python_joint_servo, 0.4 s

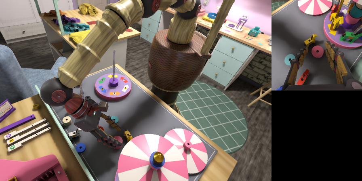R joints -33 68 12 43 29 83 42, 571 502 82, -59 21 -78, 34 94 0, 58. Torso joints 246. Camera 638 780 618, -29 -66 -70, -95 29 12
arm.servo_j([-0.577, 1.180, 0.205, 0.747, 0.510, 1.450, 0.738])
arm.gripper.move(0.058)
torso.move(0.246)

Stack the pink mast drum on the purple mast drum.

arm.servo_j([-0.576, 1.220, 0.200, 0.719, 0.512, 1.443, 0.735])
